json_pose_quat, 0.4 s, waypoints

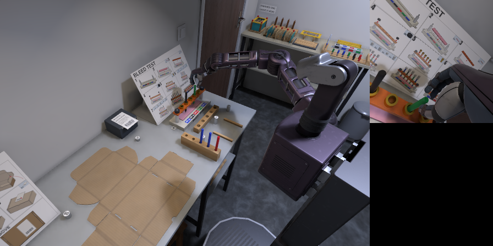R 665 -141 174, 6 3 -100, 99 11 6, 20, tips 13 23 105, 20 56 105, 5 56 105, -8 34 56, -18 33 50. Base. Camera -58 574 843, 54 -49 -69, -65 -76 3
{"arm": {"position": [0.665, -0.141, 0.174], "rotation": [0.012, 0.668, 0.744, 0.030], "gripper": 0.020, "thumb": [0.013, 0.023, 0.105], "index": [0.020, 0.056, 0.105], "middle": [0.005, 0.056, 0.105], "ring": [-0.008, 0.034, 0.056], "little": [-0.018, 0.033, 0.050]}, "base": [0.000, 0.000, 0.000]}

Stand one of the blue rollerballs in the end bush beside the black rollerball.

{"arm": {"position": [0.628, -0.112, 0.195], "rotation": [0.016, 0.667, 0.744, 0.029], "thumb": [0.013, 0.022, 0.105], "index": [0.020, 0.055, 0.106], "middle": [0.005, 0.057, 0.105], "ring": [-0.008, 0.034, 0.055], "little": [-0.018, 0.032, 0.050]}, "base": [0.000, 0.000, 0.001]}
